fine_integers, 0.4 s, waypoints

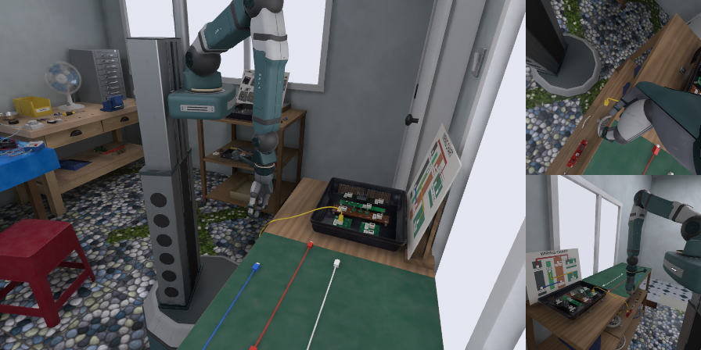R 262 -258 846, -28 -54 -80, 37 71 -60, 16, tips 15 25 124, 15 69 126, 6 43 74. Base. Camera 329 -1080 1358, -5 91 -42, 100 6 2
26235,-25755,84597,-6756,-27627,9310,1592,1514,2524,12429,1494,6885,12564,633,4346,7438,0,0,0

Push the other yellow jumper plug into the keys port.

25958,-25770,84740,-6654,-27694,9323,1591,1503,2515,12401,1501,6880,12492,628,4347,7408,-4875,-2,6
